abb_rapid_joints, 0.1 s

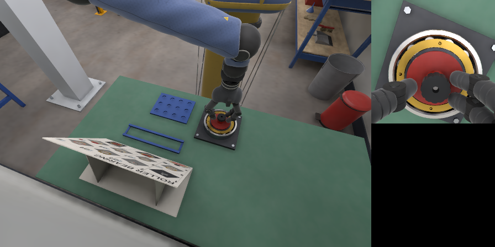R joints 81 29 -107 117 -74 -17 81, 581 -70 94, 1 1 -100, -10 100 1, 40, tips 0 -32 177, 15 30 178, -15 31 178. Torso joints 907. Base. Camera 1049 -172 707, -56 -6 -83, -11 99 0
MoveAbsJ [81.4,29.3,-107.5,116.8,-73.5,-17.1,80.6], vmax, fine, tool0;
g_MoveTo 40.0;
Set_thumb [0.0,-31.9,176.7];
Set_index [15.2,30.5,177.8];
Set_middle [-15.2,30.9,178.3];
Set_torso [907.1];
Set_base [0.0,0.0,0.0];

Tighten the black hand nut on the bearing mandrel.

MoveAbsJ [82.6,29.0,-109.0,116.6,-71.9,-16.3,57.4], vmax, fine, tool0;
Set_thumb [0.0,-31.2,176.6];
Set_index [15.2,30.1,178.6];
Set_middle [-15.2,31.3,178.2];
